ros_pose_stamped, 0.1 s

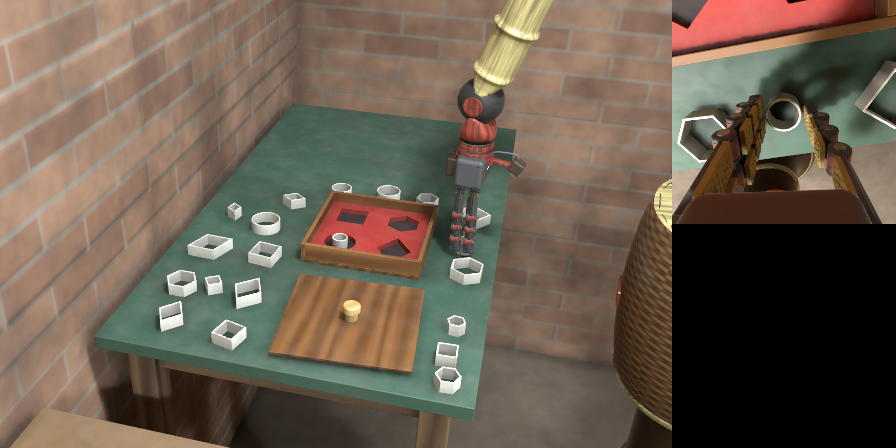R 493 -79 834, -1 0 -100, 0 -100 0, 42. Base. Camera 269 1236 1601, 30 -81 -50, -93 -36 2
pose: {position: {x: 0.4930, y: -0.0791, z: 0.8344}, orientation: {x: 1.000, y: -0.001, z: -0.003, w: 0.001}}
gripper: {position: 0.0419}
base: {forward: 0.0000, left: 0.0000, turn_left: 0.000}

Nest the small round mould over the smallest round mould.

pose: {position: {x: 0.4929, y: -0.0791, z: 0.8345}, orientation: {x: 1.000, y: -0.001, z: -0.003, w: 0.001}}
gripper: {position: 0.0298}
